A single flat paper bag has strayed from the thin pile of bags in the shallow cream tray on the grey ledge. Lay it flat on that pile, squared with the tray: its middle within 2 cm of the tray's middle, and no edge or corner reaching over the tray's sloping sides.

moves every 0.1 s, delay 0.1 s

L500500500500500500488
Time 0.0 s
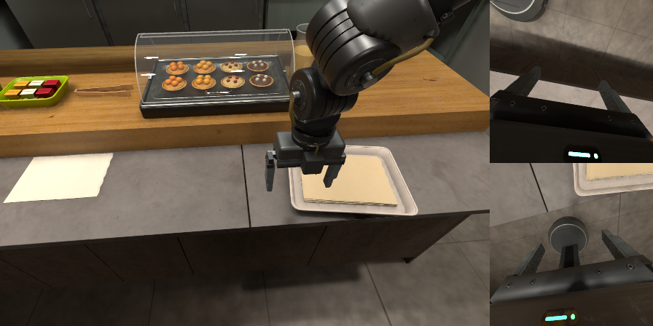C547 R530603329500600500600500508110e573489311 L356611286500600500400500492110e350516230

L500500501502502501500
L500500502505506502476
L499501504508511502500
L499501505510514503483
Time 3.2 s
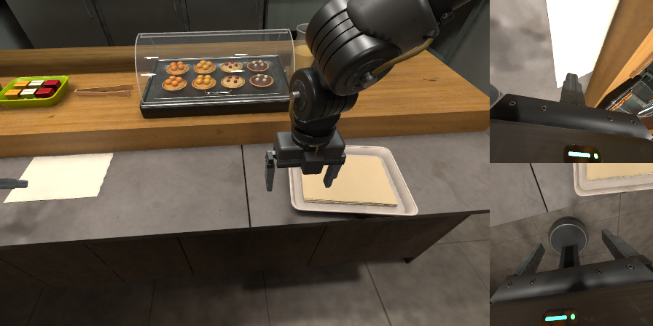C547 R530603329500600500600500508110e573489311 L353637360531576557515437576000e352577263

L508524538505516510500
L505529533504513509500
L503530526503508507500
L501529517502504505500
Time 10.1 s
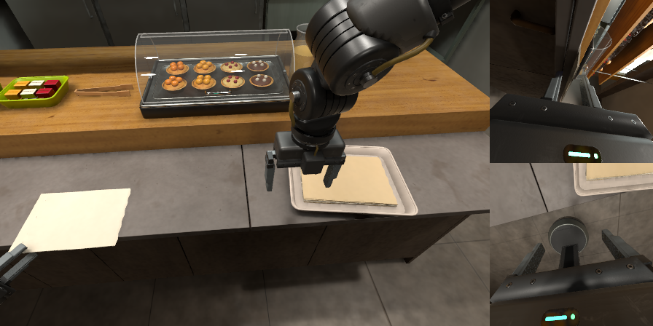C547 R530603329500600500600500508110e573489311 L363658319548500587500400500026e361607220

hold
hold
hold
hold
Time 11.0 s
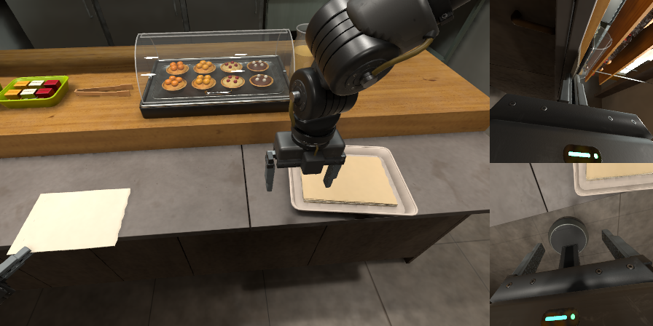C547 R530603329500600500600500508110e573489311 L362658319548500588500400500002e360606223

Le500501513
Le500501514
L500499500e500500512
L500490500e493489506
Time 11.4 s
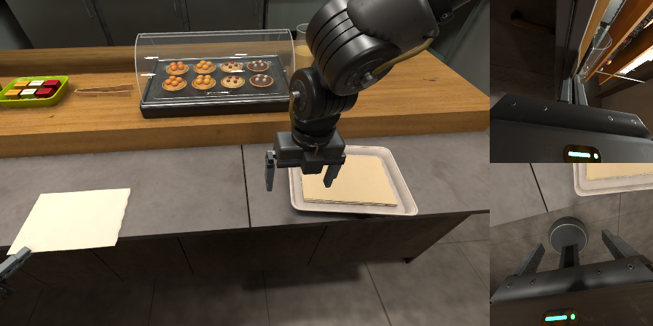C547 R530603329500600500600500508110e572489311 L362658319548500588500400500002e360606228

L500478501e486477500
L501467500
L504461500500500500500
L514466502499500500500
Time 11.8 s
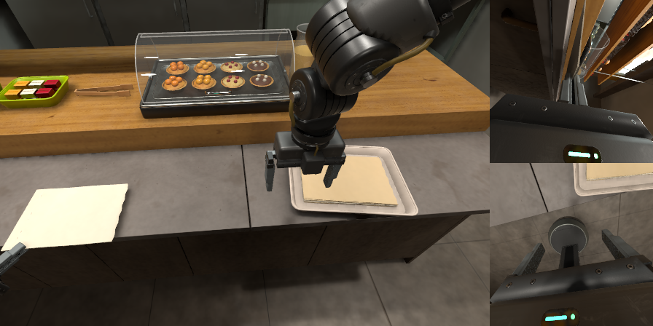C547 R530603329500600500600500508110e573489311 L363649319548500588500400500002e353594227

L526475505
L542485509499501499500
L552492510498502500500
L558495511498502500500
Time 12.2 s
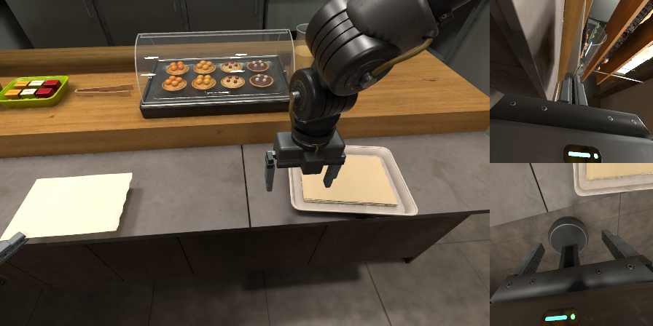C547 R530603329500600500600500508110e573489311 L374640322548501588499400501002e349585227

L559496511498502500500
L559496511498502500500
L559497511497502500500
L559497511
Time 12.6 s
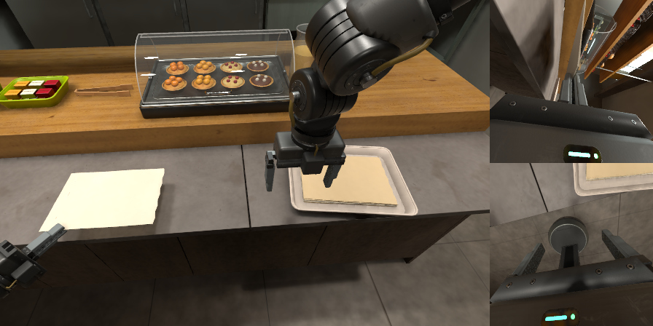C547 R530603329500600500600500508110e572489311 L397639326550504587499400504002e349586230

L558497511498501500500
L559497511498502500500e510522516
L559497512498502500500
L558498512498502500500
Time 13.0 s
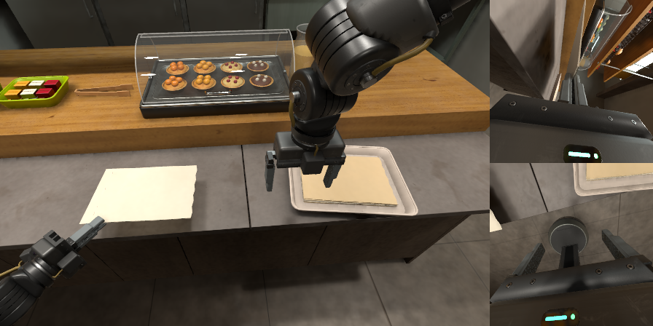C547 R530603329500600500600500508110e573489311 L420637331552506585500400507002e353595235

L558498512497501500500
L558498511497501500500
L558498511498501500500
L559499511498502500500e530533525
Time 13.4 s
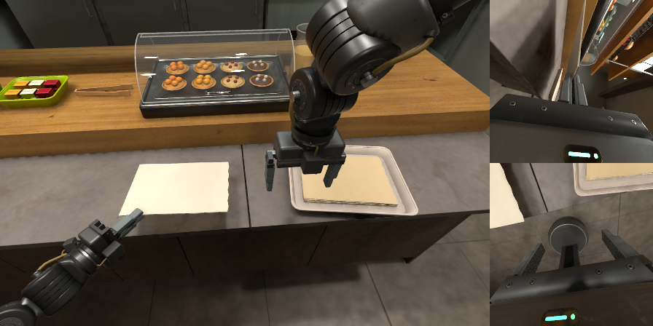C547 R530603329500600500600500508110e573488311 L443637336553509584500401511002e362608243

L559498511498502500500e533532527
L559498511498501500500e536531527
L558499511498501500500
L559499512498501500500
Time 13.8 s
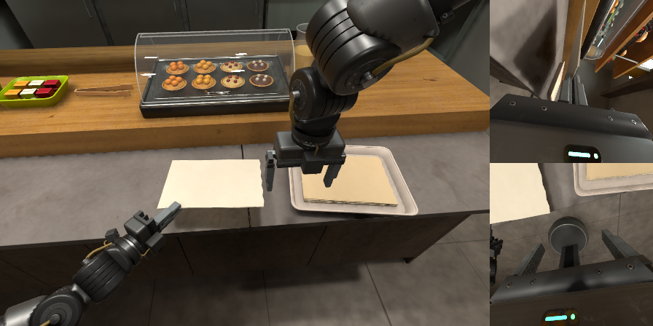C547 R530603329500600500600500508110e573488311 L466636340554511583500401513002e376621253

L558500511497501500500
L559500511
L558499511498501500500
L558499511498502500500e549515524
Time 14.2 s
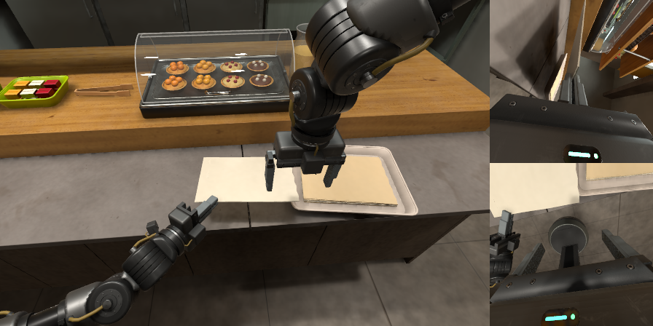C547 R530603329500600500600500508110e572489311 L489636345555513582500401516002e396631262

L558499511498502500500e550511525
L558500512498501500500
L558501512497501500500
L558501511497501500500
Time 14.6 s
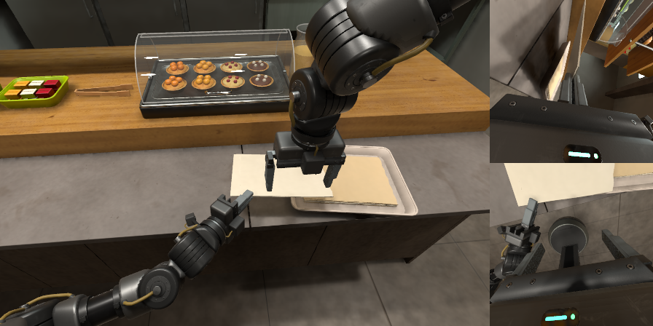C547 R530603329500600500600500508110e573489311 L512636350557515581500402518002e416635271

L558501511498501500500
L558501511498501500500
L558500511498502500500
L558501511497502500500
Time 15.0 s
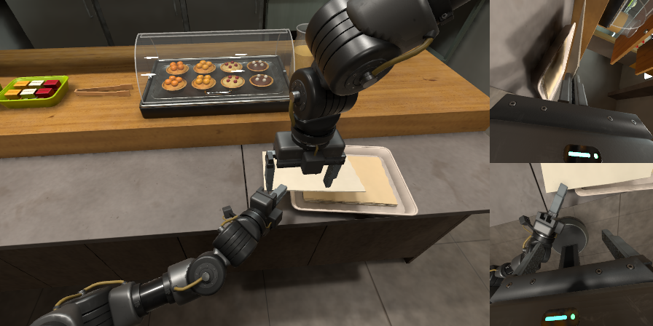C547 R530603329500600500600500508110e572489311 L535637354558517579500402521002e438635276

L557501511e553487514
L550501510498501500500
L539501507e536485512
L522501504
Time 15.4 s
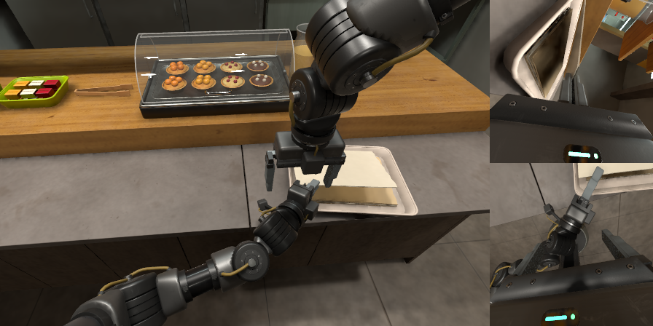C547 R530603329500600500600500508110e572489311 L556637359560519578501403524002e457629281

L508500501
L500500500
hold
hold
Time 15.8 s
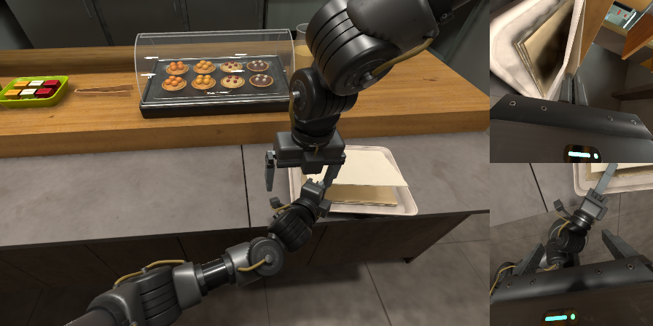C547 R530603329500600500600500508110e573489311 L560637359560520578501403524002e459628282

hold
L500505499
L500510498
L500514497500501501500
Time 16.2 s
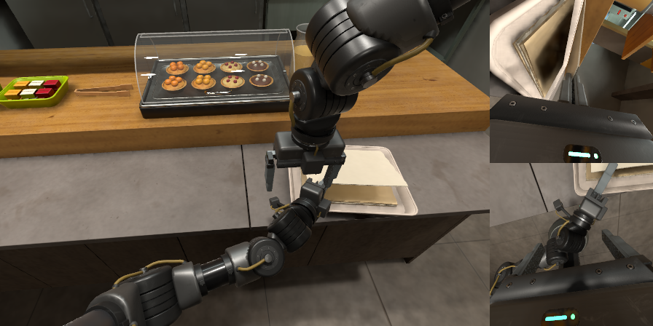C547 R530603329500600500600500508110e572489311 L560638359560520578501403524002e459629282

L500513497500501501538
hold
hold
L500500500
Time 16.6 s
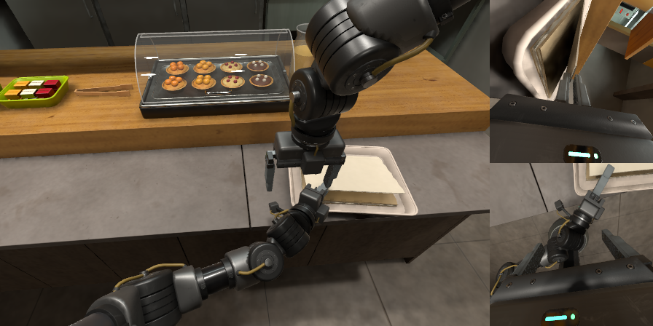C547 R530603329500600500600500508110e572489311 L560642358560520577502403524023e459629281

hold
hold
L500500500499500500500
L500503500494500500500
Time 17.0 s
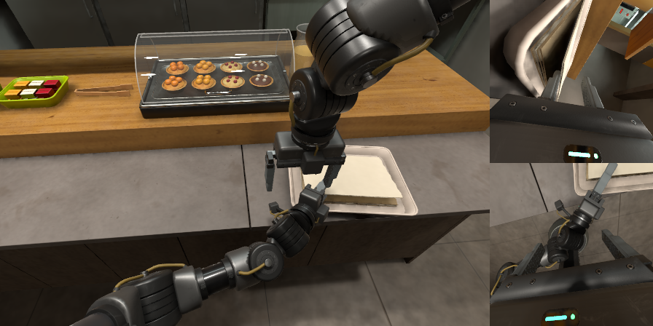C547 R530603329500600500600500508110e572489311 L560643358560521577502403525040e459629281

L500505499490500500500
L500505497490500500500
L499504495493500501500
L499502493496500501500
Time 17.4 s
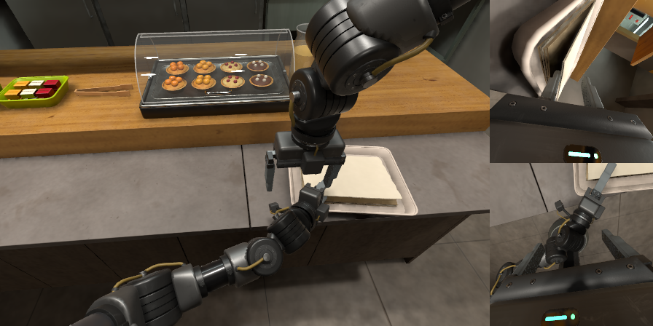C547 R530603329500600500600500508110e572489311 L560644357560530574502407536040e459629281

L499500492498500500500
L499499491
L498497491
L496496492
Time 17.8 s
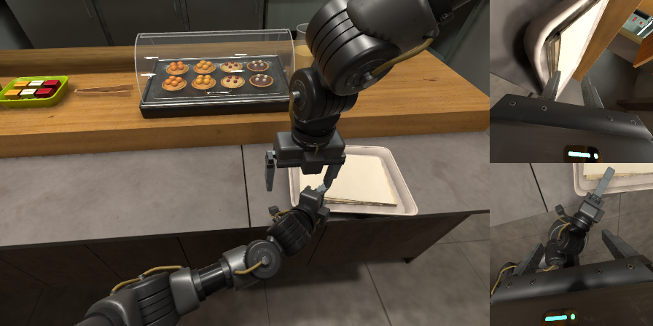C547 R530603329500600500600500508110e572489311 L560644354560531574502407537040e458631279

L495495493
L495497495
hold
hold
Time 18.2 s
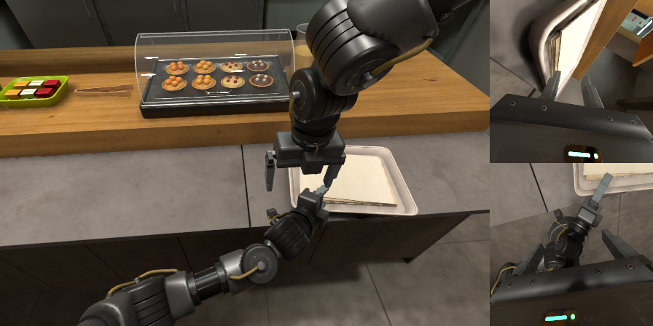C547 R530603329500600500600500508110e573489311 L558643352560531574502407537040e456632279

hold
R500493500e507499499 L502493505500501503500
R500485500e513499498 L504488510500502506522
R500477500e517497496 L507486517501503510500
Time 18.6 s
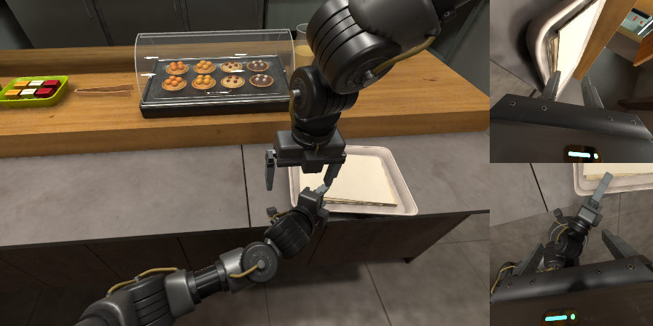C547 R530600329500600500600500508110e575488311 L559640354560533573506407537040e457630281

R501474499e516496494 L509492521500504512540
R500474500e512493491 L509496525500504513500
R500478500 L509501523500504512500
R499484500 L506506519500503509500e510482517
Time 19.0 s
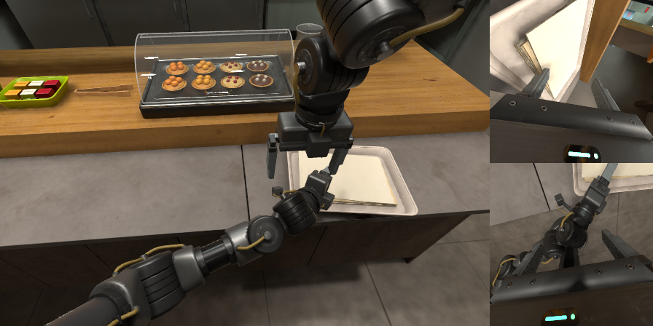C547 R530591329500600500600500508110e580486308 L562639363557542570523410536080e461622289

R499489500 L504508513500503506500e506486513
L501507506e502492508
hold
L500500500
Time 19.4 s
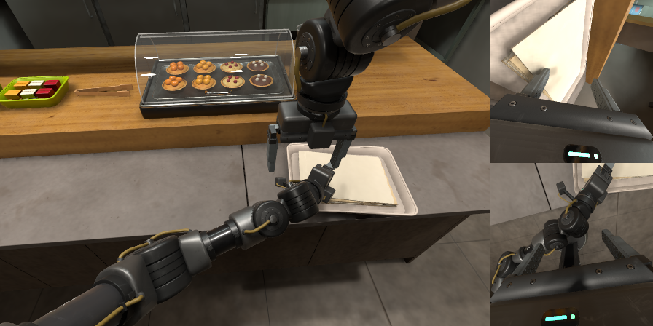C547 R530588329500600500600500508110e580485306 L563642366557545569529411535080e463619293

L500499500
hold
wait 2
L500501500
L500502500
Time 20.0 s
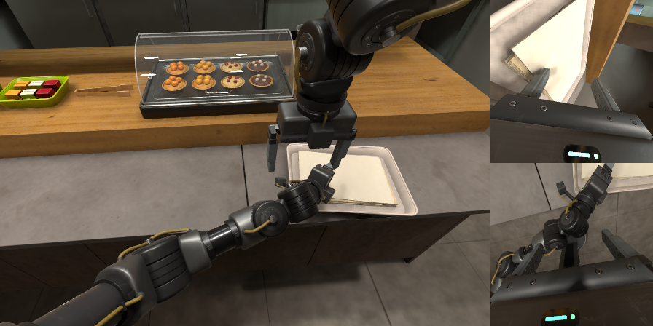C547 R530588329500600500600500508110e580485306 L563641366557545569528411535080e463619293

L500502500
L500502500
L500502500
L500503499
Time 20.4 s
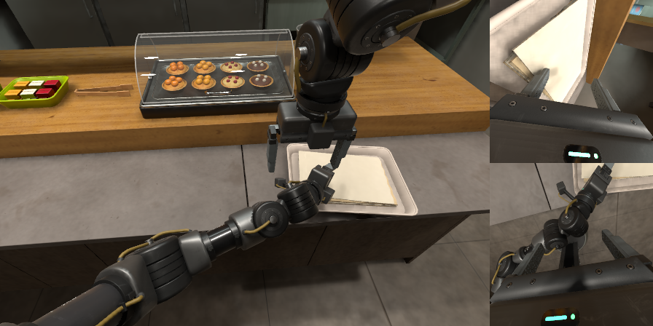C547 R530588329500600500600500508110e580485306 L563642366557545569528411535080e463619293

hold
L500502499500499501500
L502502498500498501500
L503502497500497500500e504498501
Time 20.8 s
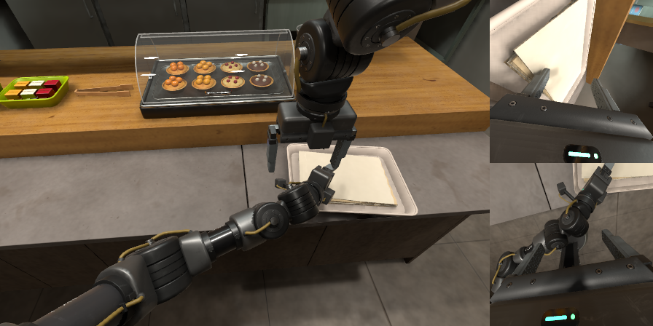C547 R530588329500600500600500508110e580485306 L563642366556545569529411535080e463619293

L505503495500497500500e504496503
L504503496500496500500e504494505
L504502497
hold
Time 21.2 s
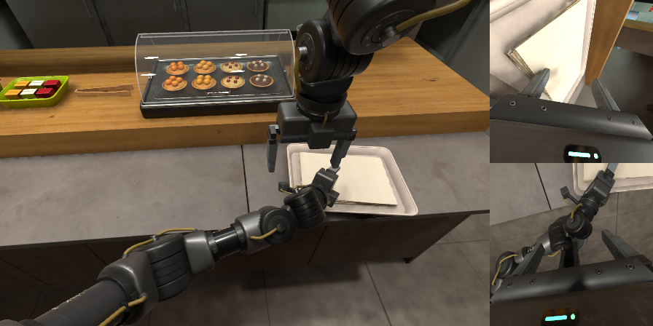C547 R530588329500600500600500508110e580485307 L565642365553544572527410536079e465617294

hold
hold
L500494500501500499500
L499488499503500498500
L495483494505500496500
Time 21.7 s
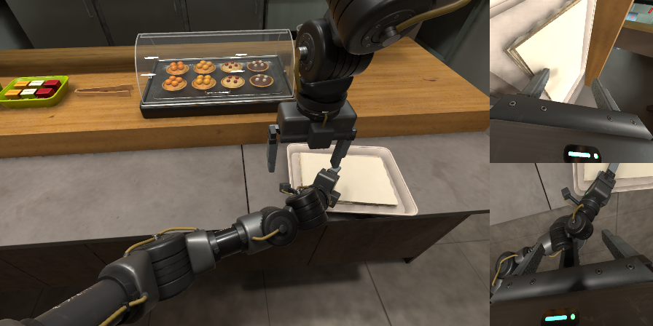C547 R530588329500600500600500508110e580485306 L565641364553544573526410535080e464617294

L489481486507500495508
L481479474509500493500
L474477466510500492521
R500499499 L470479460510500492500
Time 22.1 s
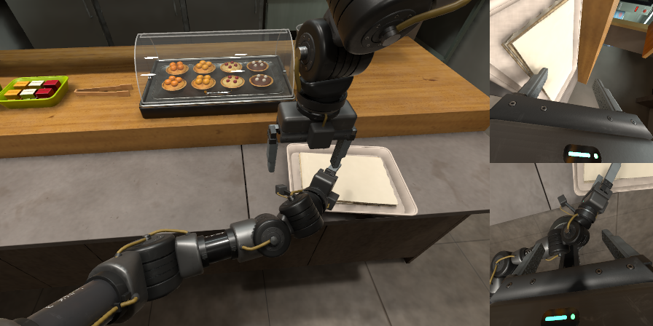C547 R530588329500600500600500508110e580485306 L560633357556532576519405526095e454620294

L469481458510500493509
L472484461509500493500
L477487468507499494500
L486492482505499497500
